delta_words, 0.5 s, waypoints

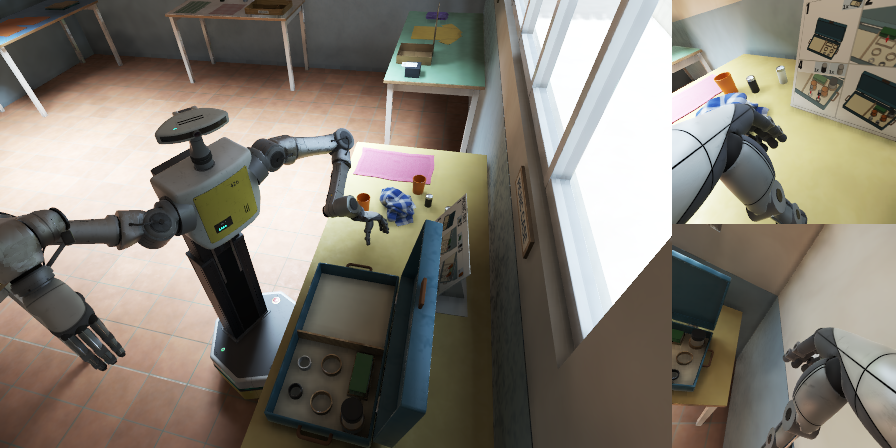R -500 673 373, 0 100 0, 76 0 -64, 104, tips 9 -10 133, 25 112 135, 7 113 135, -11 113 131. L 119 1213 1110, 19 94 -27, -72 -5 -70, 89, tips 10 2 134, 24 -104 136, 7 -103 135, -11 -105 132. Base. Camera 1326, -3 71 70, 100 5 0

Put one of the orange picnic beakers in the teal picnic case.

R right 0 tipaway 0 L left 2 up 12 away 202 tipaway 4 ccw 19 tipleft 1 close 1t500500500i500500500m500500500r500500500 B500500500
